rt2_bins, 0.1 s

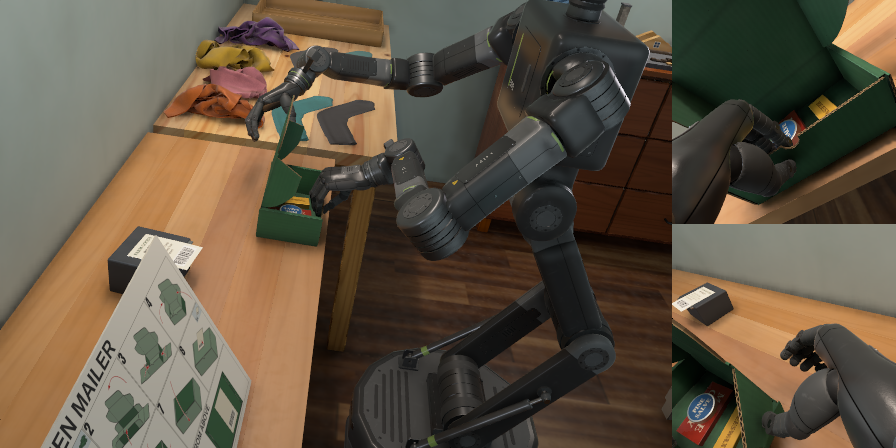R 562 -134 942, -18 66 -73, 97 26 0, 65, tips 13 8 124, 20 88 125, 4 88 125, -12 87 122, -27 90 109. L 423 7 849, 31 0 -95, -95 -1 -31, 0, tips 14 -39 123, 22 -51 124, 2 -51 125, -12 -51 122, -28 -55 109. Base. Camera 412 1237 1580, -2 -85 -53, -99 -6 13

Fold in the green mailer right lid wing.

0 127 135 128 129 129 122 76 128 128 128 128 128 128 128 128 128 128 128 128 128 128 128 128 129 128 128 128 128 255 128 128 128 128 128 128 128 128 128 128 128 128 128 128 128 128 128 128
